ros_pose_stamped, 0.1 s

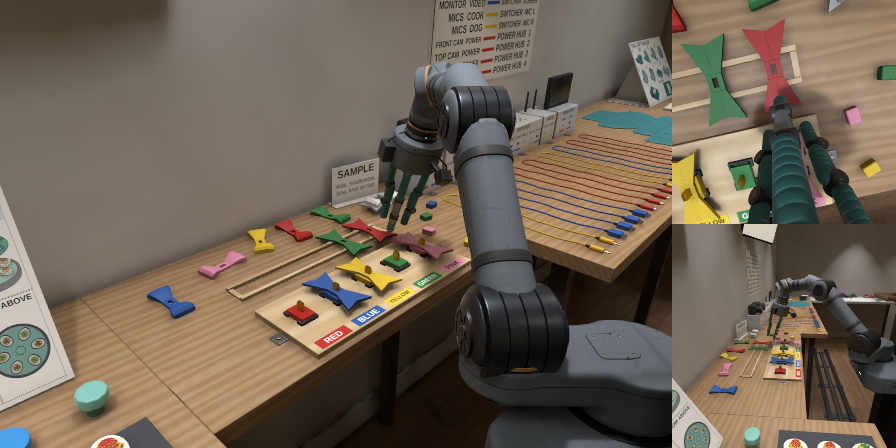R 589 -178 922, 27 0 -96, 50 -86 14, 37. Base. Camera -52 613 1383, 65 -63 -43, -69 -72 0
pose: {position: {x: 0.5894, y: -0.1781, z: 0.9225}, orientation: {x: 0.955, y: 0.265, z: 0.131, w: 0.035}}
gripper: {position: 0.0373}
base: {forward: 0.0000, left: 0.0000, turn_left: 0.000}

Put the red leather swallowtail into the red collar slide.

pose: {position: {x: 0.6380, y: -0.1773, z: 0.9178}, orientation: {x: 0.954, y: 0.265, z: 0.135, w: 0.036}}
base: {forward: 0.0000, left: 0.0002, turn_left: 0.000}
